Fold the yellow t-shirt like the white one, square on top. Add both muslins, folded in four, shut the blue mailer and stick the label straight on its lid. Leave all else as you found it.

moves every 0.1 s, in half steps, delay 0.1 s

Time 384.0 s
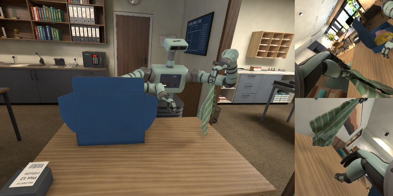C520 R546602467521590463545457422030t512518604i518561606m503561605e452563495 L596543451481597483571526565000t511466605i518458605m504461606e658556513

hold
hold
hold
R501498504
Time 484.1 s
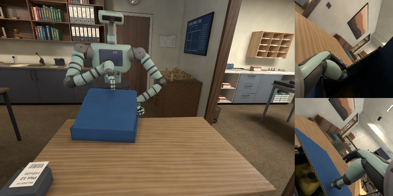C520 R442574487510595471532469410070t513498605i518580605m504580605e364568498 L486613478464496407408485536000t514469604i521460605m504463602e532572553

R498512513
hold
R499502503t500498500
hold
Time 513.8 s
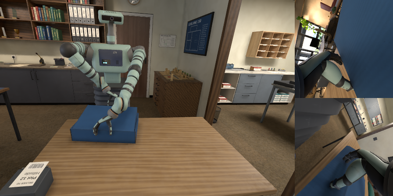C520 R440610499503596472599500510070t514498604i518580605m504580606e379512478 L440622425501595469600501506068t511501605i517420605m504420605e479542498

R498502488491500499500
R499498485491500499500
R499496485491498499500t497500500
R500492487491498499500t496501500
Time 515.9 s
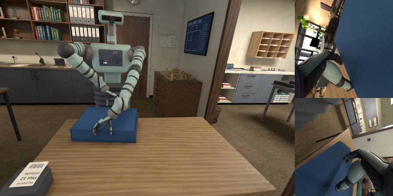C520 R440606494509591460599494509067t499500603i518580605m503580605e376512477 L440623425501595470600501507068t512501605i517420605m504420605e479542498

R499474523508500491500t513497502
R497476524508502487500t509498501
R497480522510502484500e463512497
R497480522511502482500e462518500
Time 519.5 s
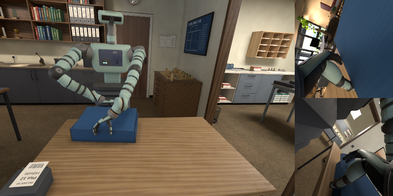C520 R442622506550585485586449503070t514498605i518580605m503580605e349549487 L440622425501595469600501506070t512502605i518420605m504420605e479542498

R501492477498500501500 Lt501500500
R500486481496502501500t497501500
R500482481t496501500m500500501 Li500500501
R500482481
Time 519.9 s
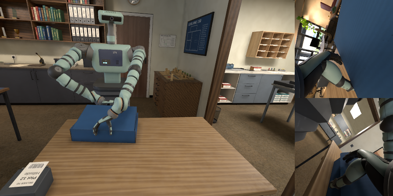C520 R442621501550585484586450503071t514498605i518580605m504581605e349548486 L440622425501595469600501507070t512502605i517419605m504420605e479542498

R501478483498502501500t496501500
R501472485 Lt502500500i501501500
R501470485498502501500m498499501e501474489
R500470487498504501500m497498500e501472489 Lt503500500i502501500
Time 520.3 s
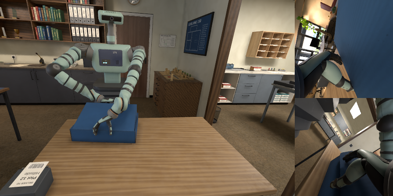C520 R442616498550585482586450502070t513498605i518580605m505582605e348544485 L440622425501595469600501506070t511502604i517419606m504420605e479542498

R502468487 Li502501500
R502472487498502501500
R501482489m496497500 Lt504501500
Rt499500499
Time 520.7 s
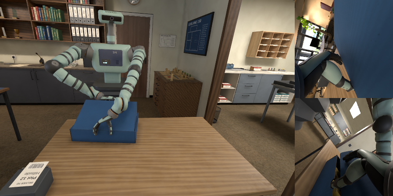C520 R442611495550584481586450502070t512498605i518580605m505582605e347539483 L440622425501595469600501507069t512501604i517420605m504420605e478542498

R499496498m496497500
Li502500500
R499498498500504500500t500499500
R501502497498514501500t501499500m496496500 Lt504501500
R501506497494526502500
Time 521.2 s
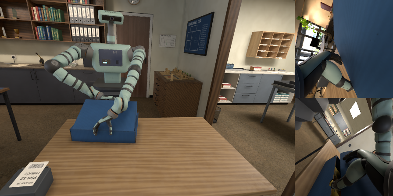C520 R442610495550584480586449502070t511498604i518580605m504582605e347538483 L440622425501595469600501507070t512501604i518419605m504420605e478542498

R499510498494530502500 Lt504502500
R499510498494528502500m496495500e506532511
R499510498494526502500t501500501e510532511
R502512499494524502500m497494500
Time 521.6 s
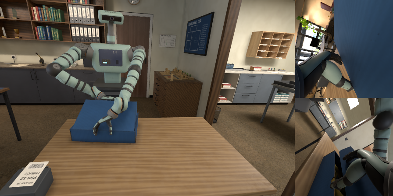C520 R443612494545584469586450488071t512498604i518580605m503582605e348544485 L440622425501595469600501507070t512502604i518419605m504420605e478542498

R502512499494522502500
R502512499495522504500 Lt504501500
R501512504497516503500
R501514504498510501500m498499501
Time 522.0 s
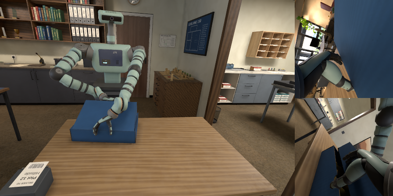C520 R443615494538583459583450477069t513498605i518580605m503578605e350552488 L440622425501595469600501507070t512502604i518419605m504420605e478542498

R501516504500508500500 Lt504501500
R500516506m499502501
R500514506501504502500
R502512506501504502500m499503501e508510504
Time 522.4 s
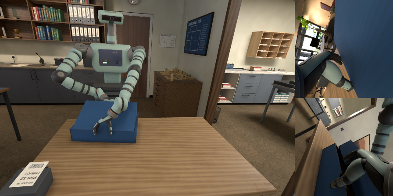C520 R443618495536582456582450473068t513498605i518580605m502577605e350557491 L440622425501595469600501506071t513502604i518420605m504420605e478542498

R501512504500504500500m500504500e508510504 Lt504500500
R501512504e506510506
R501506504m500504500
hold
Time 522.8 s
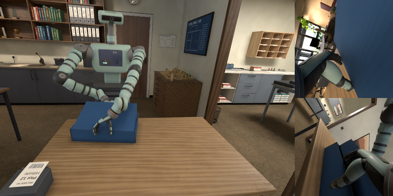C520 R444621495535582455582450471069t513498605i518580605m503579606e351559493 L440622425501595469600501506070t513502604i518420605m504420605e479542498

Rm500504500
Li500501500
Li499500500
R499498496 Lt503500500
R500496494
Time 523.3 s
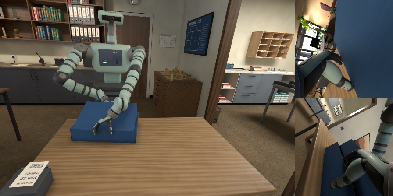C520 R444622496535582456582450471070t513498605i518580605m504581605e351560493 L440622425501595469600501506070t513502604i518420605m504420605e479542498

R499498492
R499498492 Lt502501500i501500500
R501500496
hold
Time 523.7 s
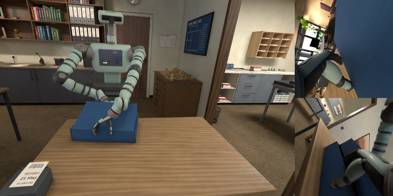C520 R443622494535582455582450472070t513498605i518580605m504581605e351559492 L440622425501595469600501506070t513502604i518419605m504420605e479542498

R500500500m498502500
hold
R500500500
Rm497502500
R500500500501502502500i499500500
hold
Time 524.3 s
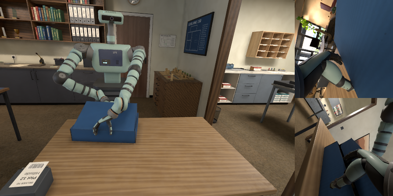C520 R443622494535582455582450472071t513498605i518581605m504582605e351559493 L440622425501595469600501506070t513502604i518420605m504420605e478542498

Rm498501499
Ri500499500m498500499
hold
R501500502
R501502502
Rm498499501
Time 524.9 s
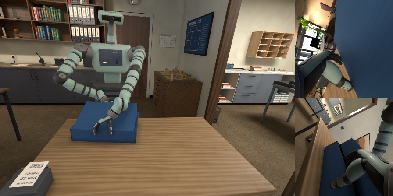C520 R444622494535582455582450471071t513498605i517581605m503582604e352559493 L440622425501595469600501506070t513502604i518419605m504420605e479542498

Ri501498500 Lt502500500
hold
Ri501498501m499499501
Ri501498501
Rm499499501
Ri502497501
hold
L501496504
Rm499500500 L501488504
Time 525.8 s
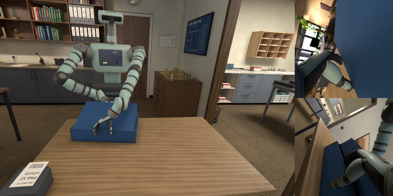C520 R444622494535582455581450471071t513498605i518582605m503580606e351559493 L440622425501595469600501506070t513502604i518419605m504420605e479542498

L501478502
Ri501496501 L501472502
Ri501496500 L501470504t499500500
L502456512506500500500t498500500
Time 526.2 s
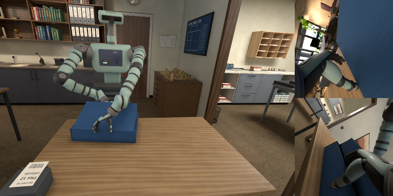C520 R444622494535582455581450471071t513498605i518581606m503580606e351559493 L440618425501595469600501506070t515502604i518420605m504420605e481537496

Ri501496500 L502442525510500499500i499500500e537430486
R498502501m499500499 L503442547513500500500e547418489
L505448566513500502500
L506452574513500500500
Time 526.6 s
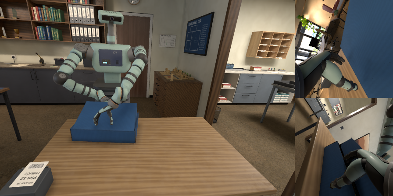C520 R444622494535582455581450471071t513498605i518581605m504581605e351559493 L441607433501597476600500507070t513502604i518419605m504420605e489522493

Rm499500500 L506454576513500500500
L504460577513500500500
Ri501495501 L503466579513502502500
L504470581513502502500
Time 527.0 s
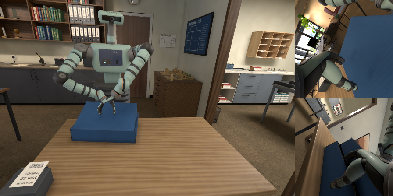C520 R444622494535582455581450471071t513498605i518581605m504580605e351559493 L442599449501599484600500507070t513502604i517419605m504420605e498505494

L506472580513500500500
L505472578513500500500
Rm498501501 L504476577513500500500
L502494558511502501500
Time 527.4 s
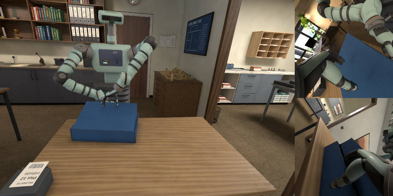C520 R444622494535582455581450471070t513498605i518581605m504580605e351559493 L443593467500600492600500507070t513502604i517419605m504420605e503495498

L500510538509504501500
L501520529509504501500
Ri501495501 L501522527508504499500
L500518519
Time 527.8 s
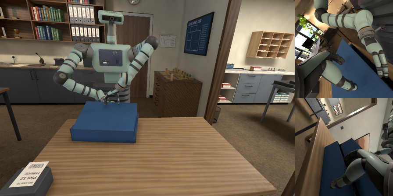C520 R444622494535582455581450471070t513498605i518581605m504580606e351559493 L443596475500600498600500505070t513502604i517419605m504420605e506495498

L499514511
L501514508
Ri501495501 L501512508
Rm498501500 L500512506
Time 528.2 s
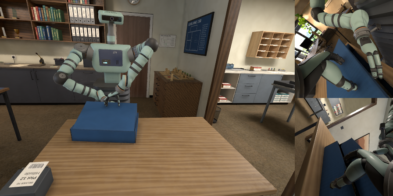C520 R443622494535582455581450471070t513498605i518581605m504580606e351559493 L443599478500600500600500504070t513502604i517419605m504420605e506498498

L500514506i501500500
Rm498503499 L500514506
L500512506
Rm498504499 L499508504
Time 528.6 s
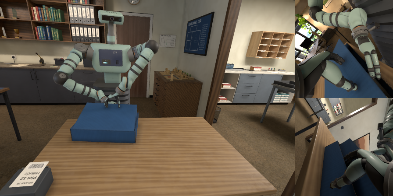C520 R443623494535582455582450471069t513498605i518581605m504578606e351559493 L443602479500600500600500504070t513502604i517419605m504420605e506500497

Ri501495501m498505500
Rm498506500
Li502500500
Rm497507499
hold
R500496500m497507499
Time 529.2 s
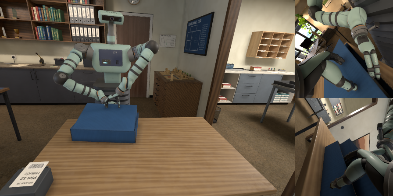C520 R443623494534583455582450471069t513498605i518580606m504578606e351559493 L443603479500600499600500504070t513502604i517419605m504420605e506501497

R501488502m497507499 L499502504
R500480506m497507499 L499504504
R499476515i501497500m497507499 L499508504i501500501
R495478523e496498499 L499510504
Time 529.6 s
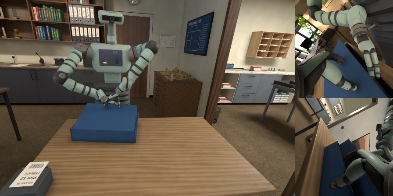C520 R443621495534583455582451471069t513498605i518578606m503581605e351559493 L443603479500600499600501504070t513502604i518419605m504420605e506502497

R485480526i500503499e490498501 L500508506
R477480525i499504500e480498504 L499508504i501502500
R473482528i499504500m501498501e477500506 L499508504
R475484527i499502500m502495501e479500507 L499506504
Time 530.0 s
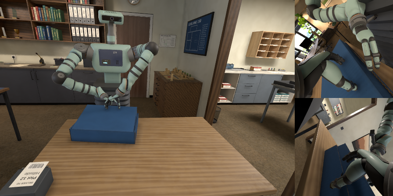C520 R440617500534583455582450471072t513498605i518578606m501586604e348559493 L443605479500600500600500504071t512502604i518419606m504420605e506504497

R486490515 L501502504502500499500
R496494508m502497500
hold
hold
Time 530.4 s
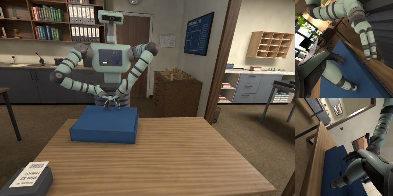C520 R437615503534583455582450471071t513498605i517580606m503582605e345559494 L443606480500600501600500504070t512502604i518419605m504420605e506504497

Li500502500
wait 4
R500498500 Li499502500
Li499502501
R499498503
hold
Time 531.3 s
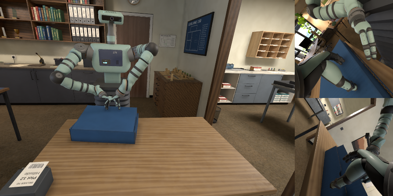C520 R437615503534583455582450471071t513498605i517580606m504581605e345559494 L443606480500600501600500504070t512502604i518420605m504420605e506504497

hold
L499502503i500501500
L499506503
L499510503499502498500
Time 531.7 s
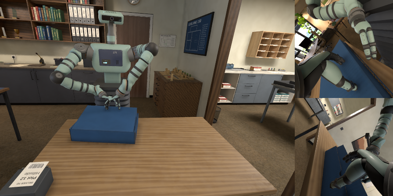C520 R437615503534583455582450471071t513498605i517580606m504581605e345559494 L443606480500600501600500504070t512502604i518420606m504420605e506505497

L501510504
L501510504i500500499
R501498502 L499508504498500501500
L499508504
